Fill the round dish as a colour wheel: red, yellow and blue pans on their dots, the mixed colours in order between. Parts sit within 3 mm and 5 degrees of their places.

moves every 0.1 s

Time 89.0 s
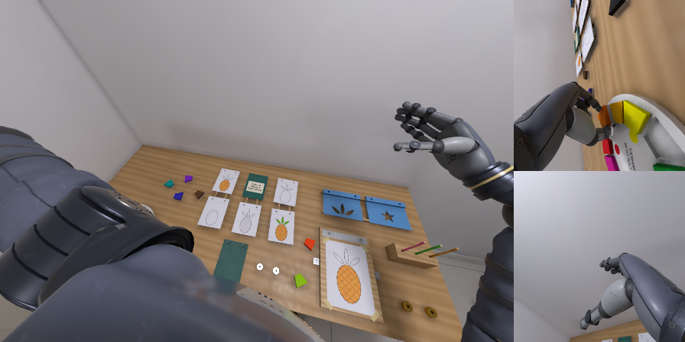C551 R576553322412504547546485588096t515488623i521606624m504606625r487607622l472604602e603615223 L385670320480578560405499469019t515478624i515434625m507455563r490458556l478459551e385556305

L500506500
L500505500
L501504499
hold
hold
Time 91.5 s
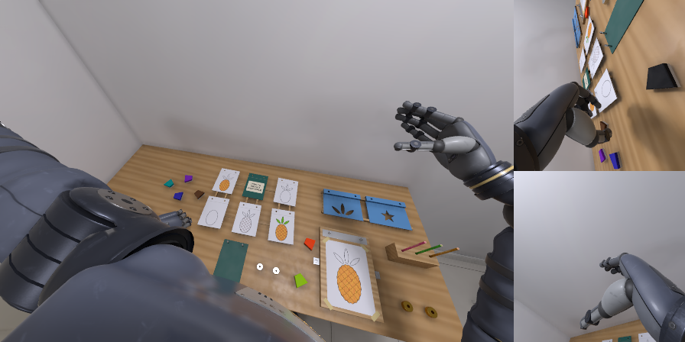C551 R576552322412504547546485587096t515488623i521606624m504606625r487607622l472604602e603614224 L432659314494577563400499492028t515483624i515424626m506457574r490460566l479460559e384547303

L563495492499510499500
L563496492500510499500
L563497491500510500500
L563498491500510500500
L563499491500510500500
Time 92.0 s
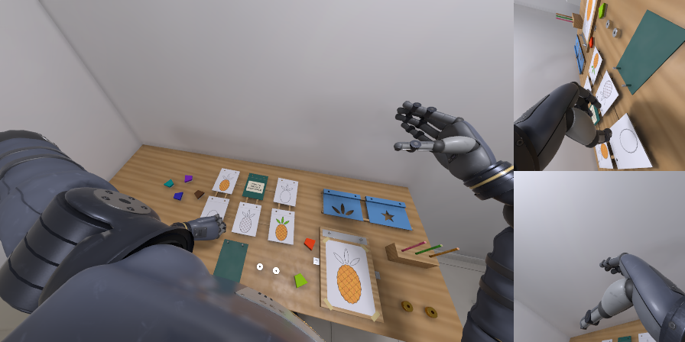C551 R576552322412504547546485587096t515488623i521606624m504606625r487607622l472604602e603614224 L466657310506578563401499510028t515483624i515424626m506457574r490460566l479460559e387560308

L563500491500509499500e522541519
L563501491500509499500e530543521
L563503492500510500500e537542523
L562504492500510500500
L562504492500509500500
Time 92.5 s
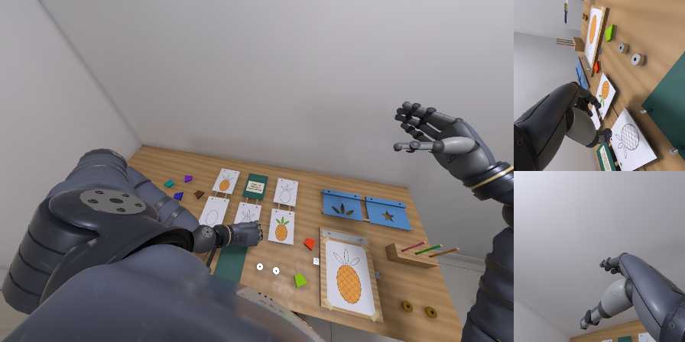C551 R576553322412504547546485587096t515488623i521606624m504606625r487607622l472604602e603614223 L501659306517578561404500527028t515483624i515424626m506457574r490460566l479460559e404583319

L563505491500509500500
L563506492500510500500e557528518
L562507491500510500500e559522517
L562509492499509500500e560518513
L562511492499509500500e559515508
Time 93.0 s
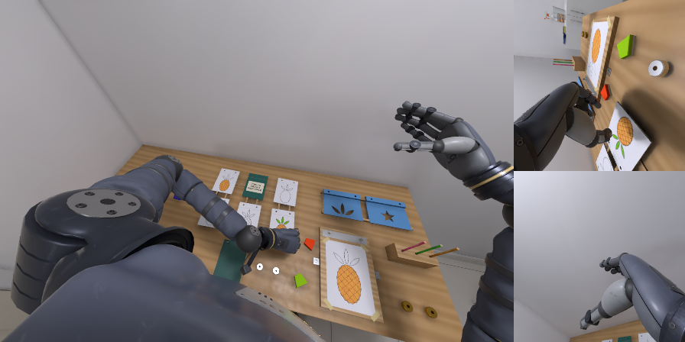C551 R576552322412504547546485587096t515488623i521606624m504606625r487607622l472604602e603614224 L535663301527578557410499544028t515483624i515424626m506457574r490460566l479460559e435598328

L556512492500508499500e553511504
L546512493500507499500
L530509496499505500500
L515505498
L505503499500501499500
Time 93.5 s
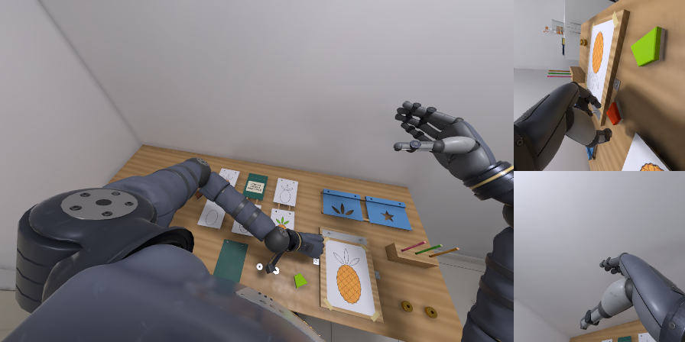C551 R576552322412504547546485587096t515488623i521606624m504606625r487607622l472604602e602614224 L553668299532578554414500552028t515483624i515424626m506457574r490460566l479460559e455602329

hold
hold
hold
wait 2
L499500500
hold
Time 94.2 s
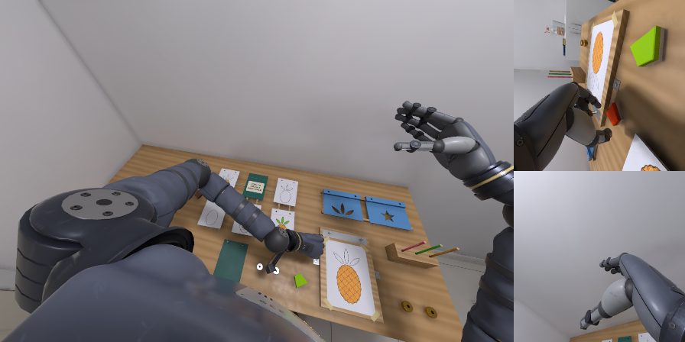C551 R576552322412504547546485587096t515488623i521606624m504606625r487607622l472604602e603614224 L553668299533578554414500552028t515483624i515424626m506457574r490460566l479460559e455602329

L499500500
hold
hold
L500503500
L500506499
L500507499
